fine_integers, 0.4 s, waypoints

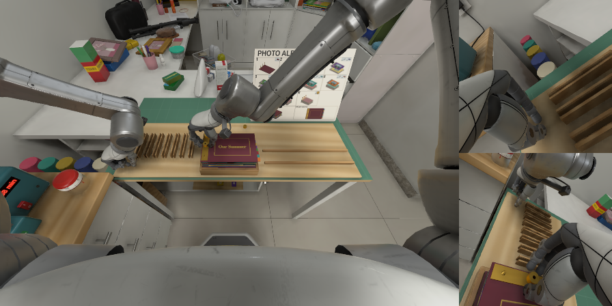R 464 86 113, 1 -1 -100, 31 95 0, 21, tips 16 32 134, 26 68 135, 7 70 135, -11 45 67. L 432 385 24, 0 0 -100, 0 -100 0, 0, tips 17 -41 133, 18 -61 134, 7 -47 79, -11 -44 69. Base. Head 0 55. Camera 126 0 537, 57 0 -82, 0 -100 0
46357,8571,11266,4844,30933,-70,2071,1557,3228,13388,2568,6827,13539,661,7012,13544,-1134,4536,6667,43151,38547,2372,31391,-10,58,0,1711,-4115,13295,1772,-6127,13387,673,-4713,7908,-1071,-4375,6949,0,0,0,-5,9586

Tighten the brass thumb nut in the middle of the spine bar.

46583,8542,11253,-9511,29915,-51,2000,1543,3269,13440,2569,6835,13538,659,6842,13544,-1052,4329,7157,43029,38609,1774,31407,-14,-10,312,1666,-3656,13414,1700,-6562,13521,670,-4706,7909,-1069,-4373,6923,1,-5,-1,-9,9576
